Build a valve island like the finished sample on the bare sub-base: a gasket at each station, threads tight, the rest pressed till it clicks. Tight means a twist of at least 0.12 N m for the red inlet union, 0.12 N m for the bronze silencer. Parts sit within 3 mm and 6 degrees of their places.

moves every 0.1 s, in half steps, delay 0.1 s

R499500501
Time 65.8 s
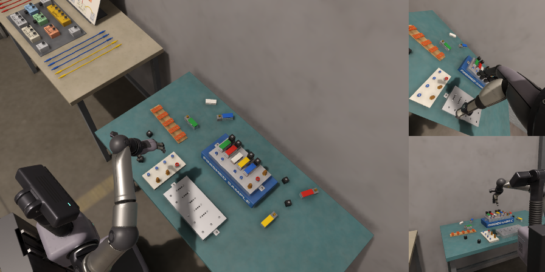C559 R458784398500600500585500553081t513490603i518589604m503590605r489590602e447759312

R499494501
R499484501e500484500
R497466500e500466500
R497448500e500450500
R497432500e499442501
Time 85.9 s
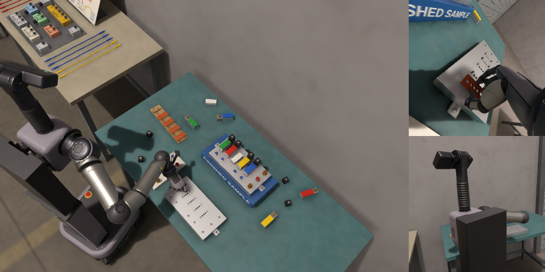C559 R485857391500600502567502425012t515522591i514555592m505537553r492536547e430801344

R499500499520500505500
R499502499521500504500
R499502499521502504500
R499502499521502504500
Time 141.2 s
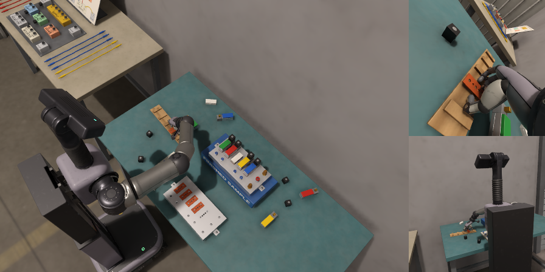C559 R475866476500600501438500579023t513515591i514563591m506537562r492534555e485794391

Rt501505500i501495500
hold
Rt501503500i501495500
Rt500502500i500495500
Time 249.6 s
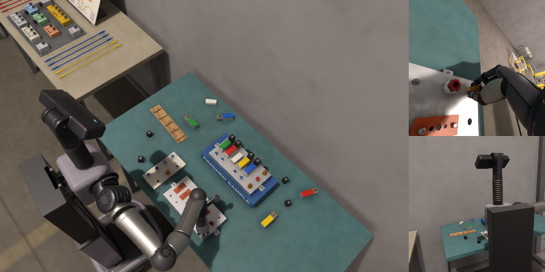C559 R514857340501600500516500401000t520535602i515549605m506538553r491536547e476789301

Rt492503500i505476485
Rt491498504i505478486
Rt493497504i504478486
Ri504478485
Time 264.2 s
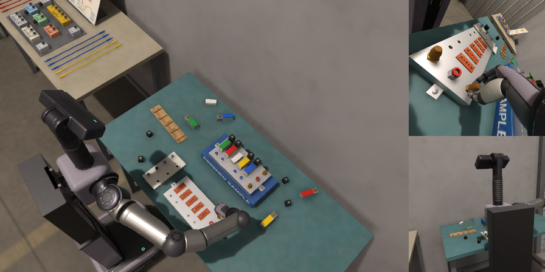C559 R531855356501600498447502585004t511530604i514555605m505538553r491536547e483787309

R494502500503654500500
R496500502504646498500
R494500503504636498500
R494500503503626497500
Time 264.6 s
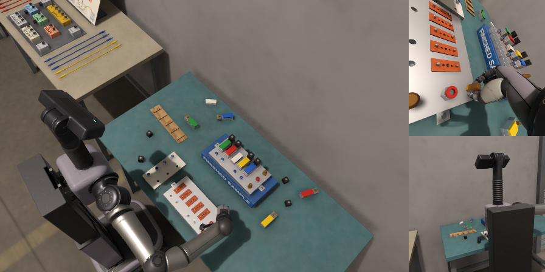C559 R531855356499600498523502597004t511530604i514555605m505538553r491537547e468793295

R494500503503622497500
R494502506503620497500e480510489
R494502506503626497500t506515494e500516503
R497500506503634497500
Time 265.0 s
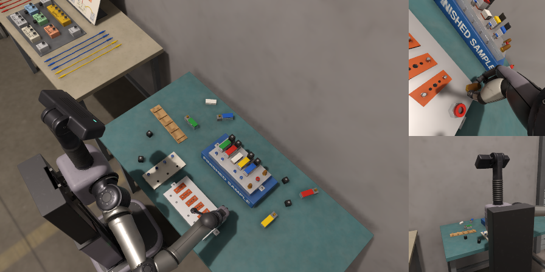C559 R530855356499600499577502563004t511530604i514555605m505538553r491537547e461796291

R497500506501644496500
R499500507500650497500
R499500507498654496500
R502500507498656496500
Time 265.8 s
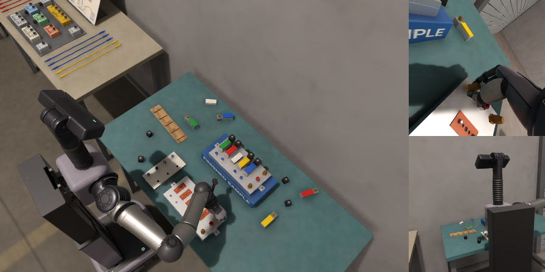C559 R530855357499600502560502420004t512529604i514554605m505538553r491537547e486783314

R502500507497640500500
R503500506499618499500t506517494i501486495
R502500504499584499500
R502500504
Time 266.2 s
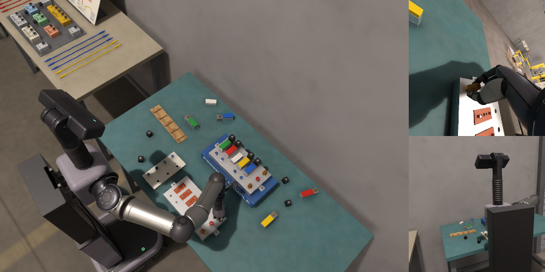C559 R531856357500600501494501400004t513529604i513554604m505538553r491537547e492782326

hold
hold
hold
hold
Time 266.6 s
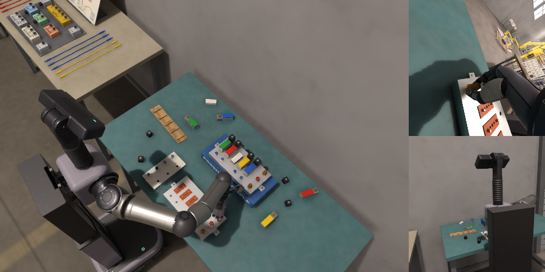C559 R531856357500600500479500402004t515530604i513554605m505538553r491537547e493782327

R499500501
Rt502515495
hold
hold
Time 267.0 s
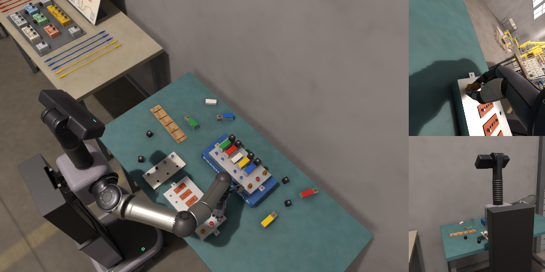C559 R530855357501600500479500402004t515530604i513554605m505538553r491537547e493782327

R501500501500494500500t501512496i502488496
R501500501500486500500t500504499i500496499
R501500501500466500500t500499500i500501500
R501500501500444500500t500498500i500502500
R501500501500410500500t500496500i500503500
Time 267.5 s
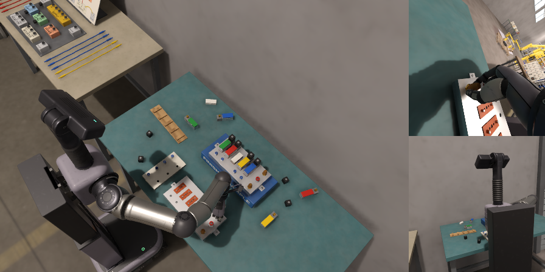C559 R531856357500600500488500401006t515529604i512556605m505538553r491537547e492781326

R500500500500384500500e470500436
R497498500500364500500i500502500
R496498502499354499500t500495500i500499500m500499502r500499502
R496498504499350499500t499495500i500499500m500500505r500499504
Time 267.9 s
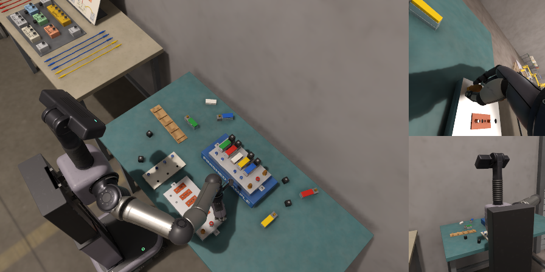C559 R531856357500600500536500407010t515526604i512559605m505538553r491537547e489781319

R496498504499348499500t498495500m500500505r500499504
R496498504499348499500i500500501m500500505r500499505
R496498504500348497500m500500502r500499504e386588399
R497498503500348497500m500500502r500499504
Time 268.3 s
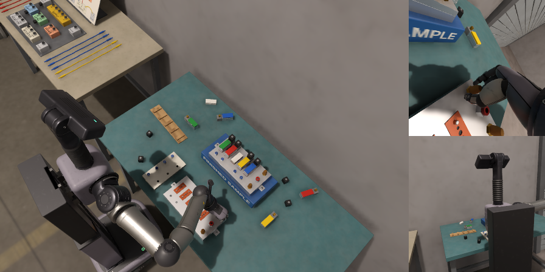C559 R531856357499600500595501469015t513520604i512558605m505537558r491535552e473792298

R500498500500352497500m500500502
R500496497500360497500i500500499
R503496497501368496500m500500502
R503496497503374497500m500500503
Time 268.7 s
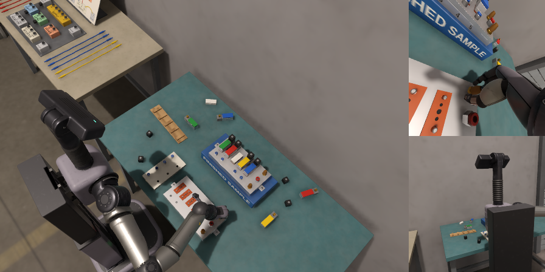C559 R530856358498600499590502543015t513520604i513558605m505537559r491534555e462798291

R504498498503376497500i500501500m500500503
R504496501503376497500m500500504
R503498503503370497500
R504498504504360498500m499501504
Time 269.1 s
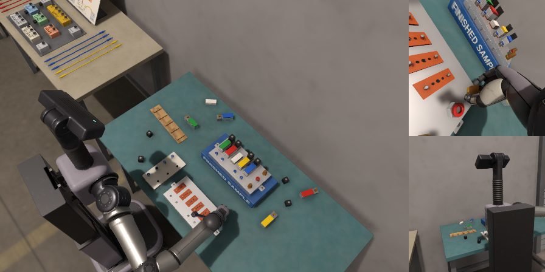C559 R530856357499600498553502585015t513520604i513559605m506536561r491534555e463797292

R502498504503352500500
R502498504503348500500
R502496504503346500500e603444615
R500496506503346500500
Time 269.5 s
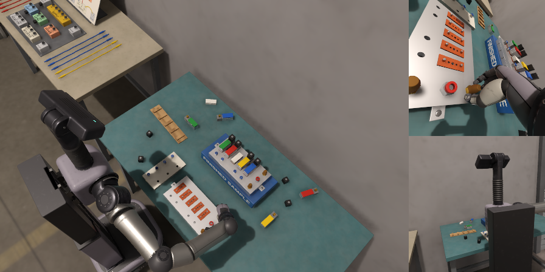C559 R531856357500600499483501598016t513520604i513559605m505536563r491534555e476789301

R497496506501346501500
R496498507501346501500
R497498506500346500500m501500500
R496498504499350501500m500500498
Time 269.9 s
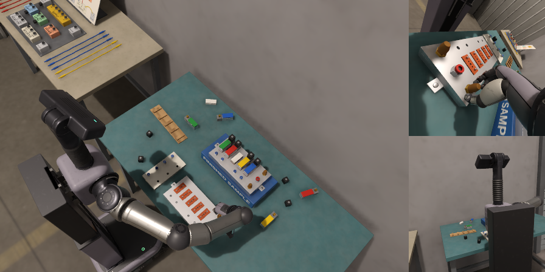C559 R531856357501600500412501548016t513520604i513559605m505537564r491534555e491784324

R497496503499366501500m500500498
R499496501499390501500
R499496501499426501500
hold
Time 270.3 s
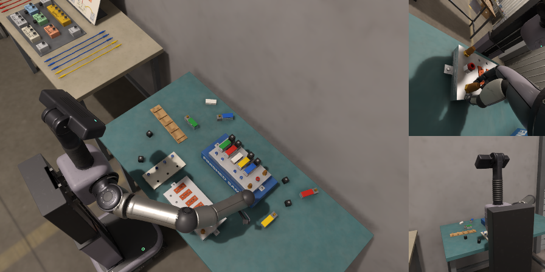C559 R531856358500600501401501487016t513520604i513559605m505537563r491534555e494782332

hold
hold
hold
hold
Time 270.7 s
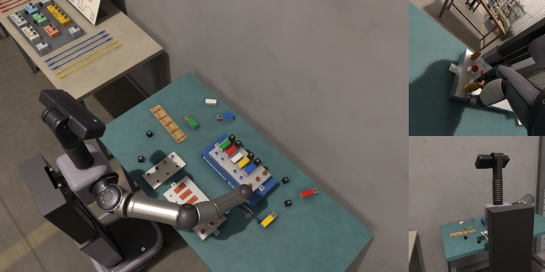C559 R531856358500600500405500470016t513520604i513559605m505537563r491534555e495782334

R497496497t500503500i500498500
R497496494t500504500i500496500
R498496493
R497496494500502500500t500504500i500496500
R497498497500522500500t499504500i500496500
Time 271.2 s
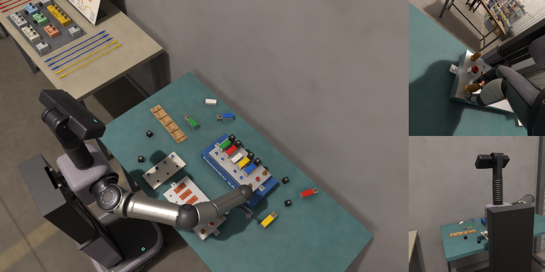C559 R531855357500600500405500470010t513524604i513556605m505537562r491534555e495781333

R497498500500548500500i500496500
R497498500500586500500t499504500i500496500
R497498500500618500500t500503499i500497499e483516442
R497498500500638500500t502510497i501490497m500500498r500500498
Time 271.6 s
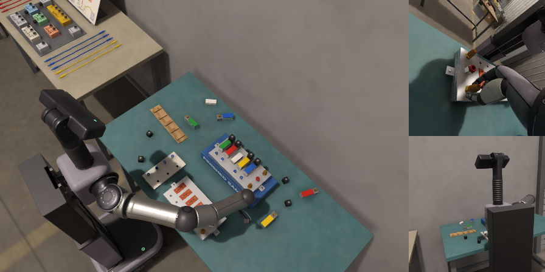C559 R531855357500600500400500504007t512526605i513553606m505537562r491534555e494782330

R499498499500648500500t503516494i502484494m500500497
R499498499500652500500t504517494i503484494r500500498
R499498499503654500500t504518494i503483494m500500497r500500498
R497498500503656500500t504517494r500500498
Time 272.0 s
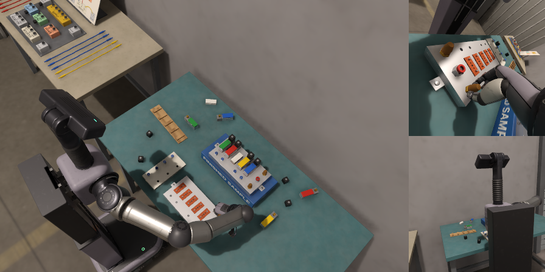C559 R531856357501600499431501573005t511528604i513553605m505537560r491534553e487784314

R497498500503656500500m500500497r500500498
R496498502503654500500t504516494r500500498
R497498503504652498500
R497498503504644498500i503482493m500500498r500500498
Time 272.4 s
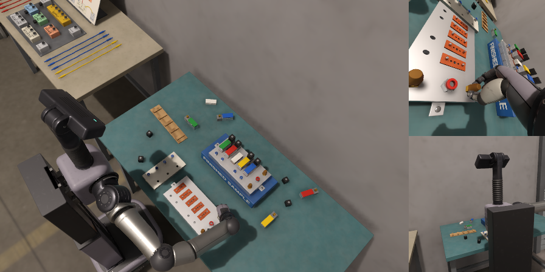C559 R531856356500600498505502600004t511529604i513553605m505537557r491534551e471792297

R497498503503636497500
R497498503503630497500
R497498503503626497500t505515494m500500498r500501498e463520481
R497498503501626496500e477532492
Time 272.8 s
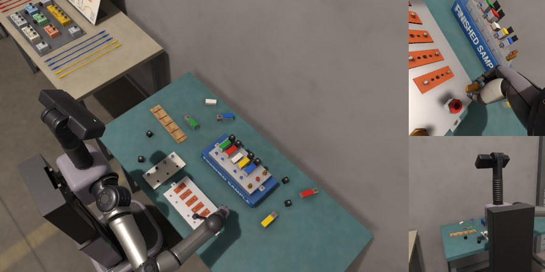C559 R531856356499600499562502578004t511529604i514553605m505537555r491534549e463797292

R499498504501632496500e502532507
R499496504500642497500t505515495m500501498r500501499
R499496504501650496500
R500496503498654496500
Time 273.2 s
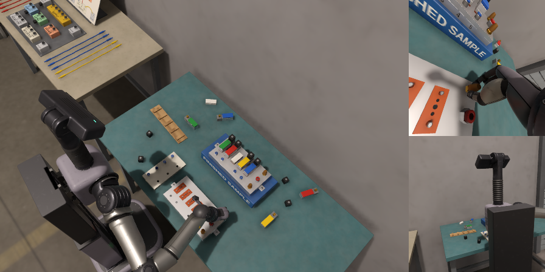C559 R530856356498600500598502521005t512528604i514553605m505538553r491536547e461801292

R500496503497654494500
R501496501496654496500
R501496501496654496500t506516494
R501496501496656496500
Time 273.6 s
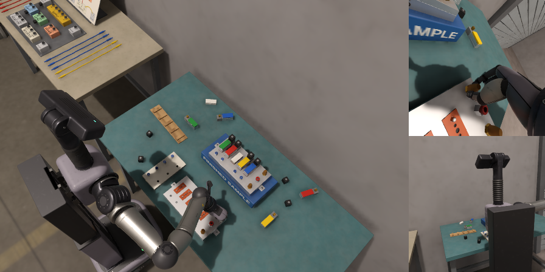C559 R531856356499600502577502437005t512527604i514552605m505538552r491536547e482782308

R501496501496656499500e568458623
R500496503496652499500
R502498504497632500500
R500498506497608500500i502486495
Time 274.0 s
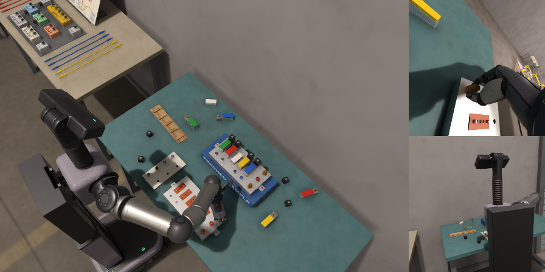C559 R531856356500600501510501400006t512526604i514551605m505538552r491536547e491777325

R502496504497570500500
R500496503499540499500t506520493
hold
R501498501500506500500t506518494i501484494
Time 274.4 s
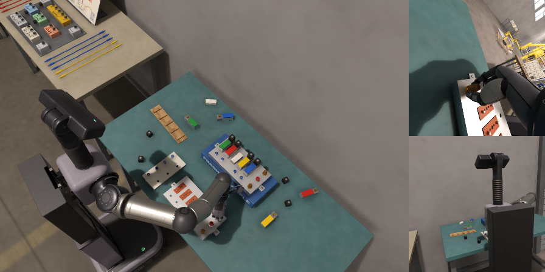C559 R531856357500600500480500402006t512527604i515552605m505538552r491536547e493777329

hold
hold
hold
R500498500499492499500t504514496i502488496
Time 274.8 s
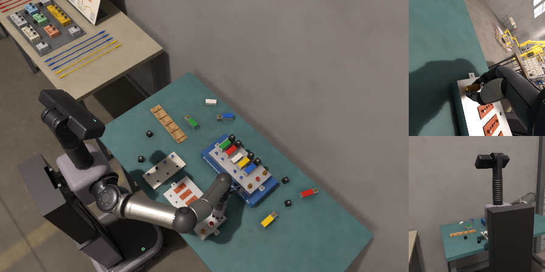C559 R531856357500600501478501402006t514527604i513552605m505538552r491536547e493777329

R500498500499484499500t501505499i501496499
R500498500499464499500t499499500i500501500e494500483
R501498501500442500500t499498500i500502500
R501498499499410501500t500497500i500503500
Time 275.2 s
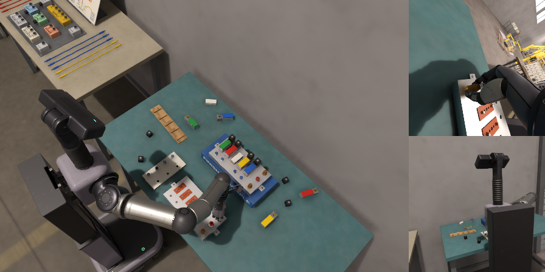C559 R531856357501600500492500400008t513525605i513554605m505538552r491536547e492777328

R500498500499382501500t500496500i500504500e472502434
R497498500499362499500t500495500m500499504r500499504
R496498502499352499500t499495500m500498506r500498505
R496498504500348500500t499498500i499502500m500499507r500498506
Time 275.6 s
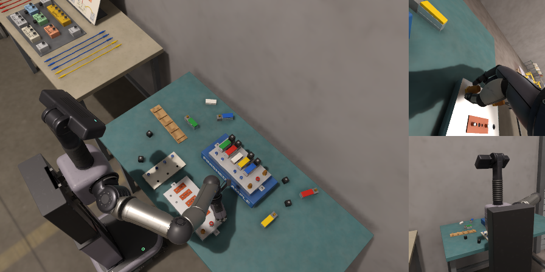C559 R531856356500600500545500411014t513521605i513557605m505537554r491535549e489777320

R494498506500348500500m500499506r500499504
R496498507501348499500m500500502r500500503e378640373
R496498507500348497500m500500502r500500502
R497498503500350494500m500500502
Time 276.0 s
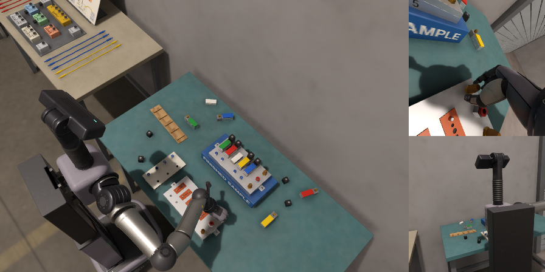C559 R531856357498600501598503479016t513520605i512559605m505536560r491534554e471794297

R500498497498352493500
R501496496500356494500
R504496496500362494500m500501501
R504496498501366496500
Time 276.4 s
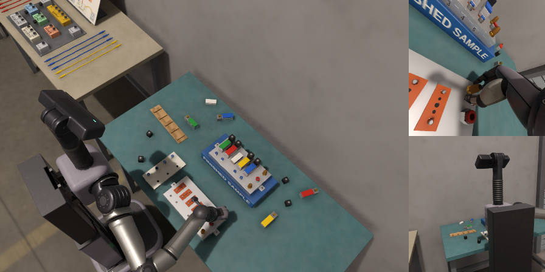C559 R530856357498600499585502552015t513520605i512559605m505536562r491534555e460803291

R506496500501368496500
R503496503503364497500
R500496503503358497500
R500496503503352500500
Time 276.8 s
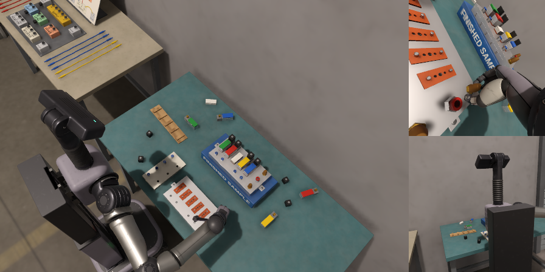C559 R530856356499600498532502595016t513520605i512559605m505536562r491534555e466798294

R500494503503350500500
R503494503503348500500
R502494504504348498500m500500502
R500494508504348498500
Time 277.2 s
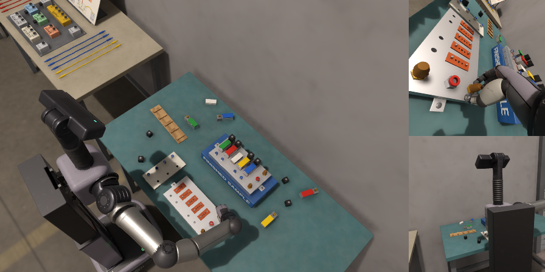C559 R531856355500600498456502590016t513520605i512559605m505536562r491534555e482783308

R499496510504348501500
R497496509501346501500e559496620
R497498506500346503500e542502604
R497498506500354503500
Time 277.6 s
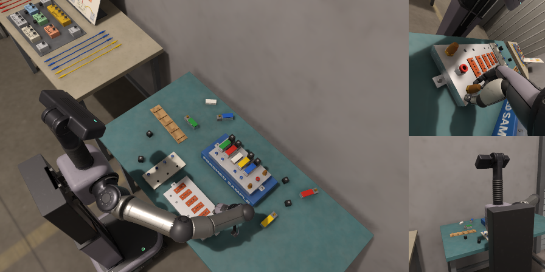C559 R531856356501600500405501531016t513520605i512559605m505536563r491534555e492780327

R497498503500376503500
R497498503499404501500
R497498500500440500500
hold
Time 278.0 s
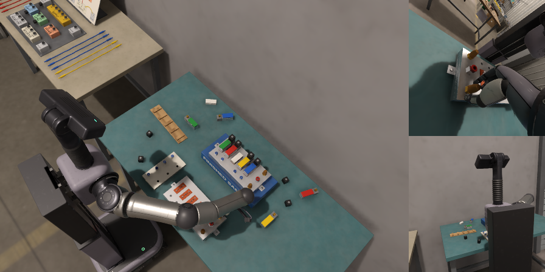C559 R531856357500600500403500475016t513520605i512559605m505536563r491534555e495779335

hold
hold
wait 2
R499496501t500506500i500494500
R497496503
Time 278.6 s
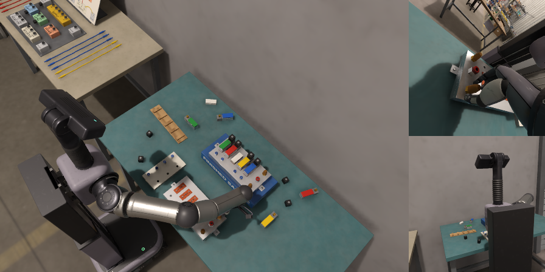C559 R531856357500600500405500470016t513520605i512559605m505536563r491534555e495779335

hold
R497498503500504500500t500505500i501494500
R499498501500522500500t500505500
R499498501500550500500t500501499i500497499m500500499
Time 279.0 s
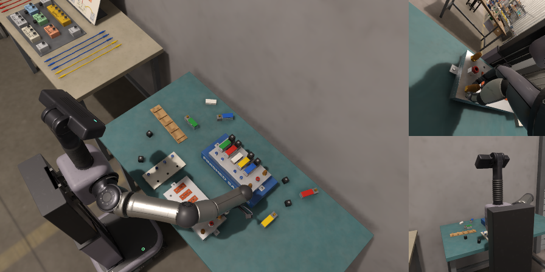C559 R531855357500600500405500470008t513525605i513554606m505536563r491534555e495779335

R497498500500586500500t500508497i501491497m500500498
R499500499500618500500t501514495i502485494m500500497r500500497e485518441
R500498500500638500500t502519493i503482493
R500498500500648500500t503513496i502488496m500500497
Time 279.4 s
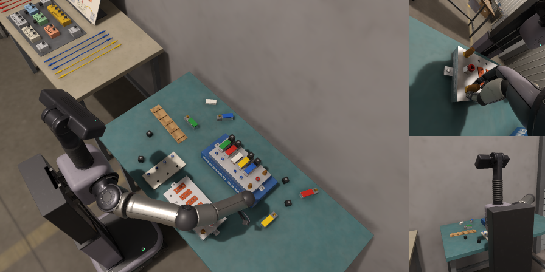C559 R531856357501600500400501504006t512527604i513552605m505536561r491534555e494780331

R500496500501652501500t503514495i502486495m500500497r500500498
R497498500501654501500t504515495i503484494r500500498
R497498500501654501500t503517494i503482493m500500497r500500498
R496498502503654500500r500500498
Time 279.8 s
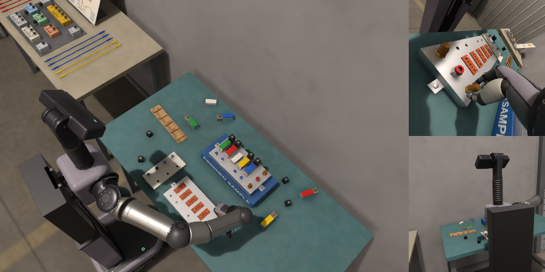C559 R531856357501600499439501579005t512528604i513553605m506537558r491534551e484783311

R496500502503654500500t504516494m500500497r500501498e383604380
R496500504504652498500t504515495r500501498
R499498504504648498500
R499496504503640497500m500501498r500501498
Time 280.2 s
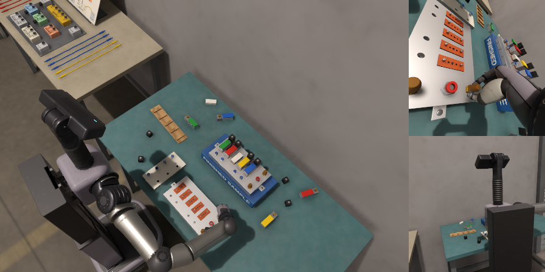C559 R531856356499600498505502600004t511528604i513553605m506537555r491535549e471793297

R497496503503634497500e436544469
R497496503501630496500e454546484
R497498503501632496500
R499498504501638496500t505516494r500501500
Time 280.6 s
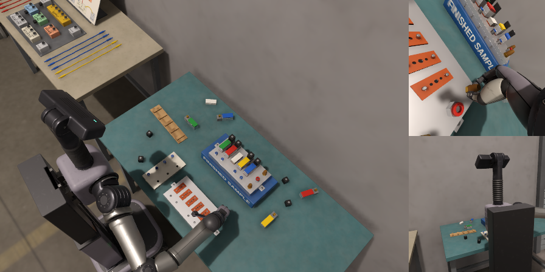C559 R531856356498600499575502566005t511528604i513553605m506538553r491536547e459804291

R499498504500646497500
R499498504500650497500
R500496503498654496500
R500496500497656494500
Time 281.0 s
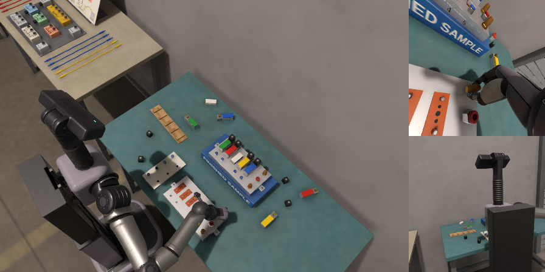C559 R531856357497600501600503498005t511528604i513553605m506538553r491537547e469797296

R500496500494656494500
R500496500494656494500
R500496503494654497500
R500496503497654497500
